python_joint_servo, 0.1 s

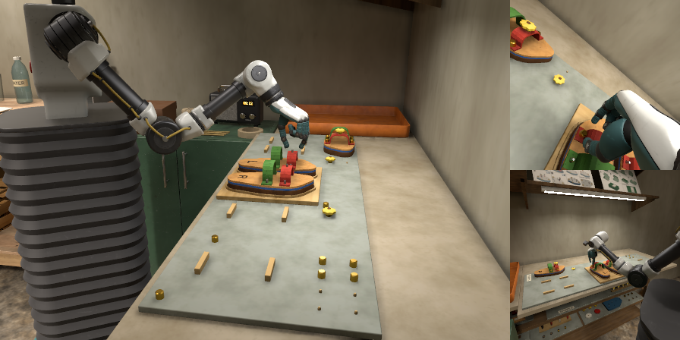R joints 34 3 91 -15 -90 25, 580 -299 99, 0 0 -100, 87 -50 0, 15, tips 15 26 124, 15 68 126, 7 44 72, -10 40 64, -22 40 58. Torso joints 349. Base. Camera 85 -1373 429, 31 89 -33, 94 -33 -1
arm.servo_j([0.602, 0.050, 1.593, -0.256, -1.579, 0.429])
arm.gripper.move(0.015)
arm.move_thumb(0.015, 0.026, 0.124)
arm.move_index(0.015, 0.068, 0.126)
arm.move_middle(0.007, 0.044, 0.072)
arm.move_ring(-0.010, 0.040, 0.064)
arm.move_little(-0.022, 0.040, 0.058)
torso.move(0.349)
base.move(0.000, 0.000, 0.000)

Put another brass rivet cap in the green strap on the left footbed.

arm.servo_j([0.605, 0.058, 1.598, -0.248, -1.587, 0.427])
arm.move_thumb(0.015, 0.025, 0.124)
arm.move_middle(0.007, 0.044, 0.074)
arm.move_ring(-0.010, 0.041, 0.065)
arm.move_little(-0.021, 0.039, 0.059)
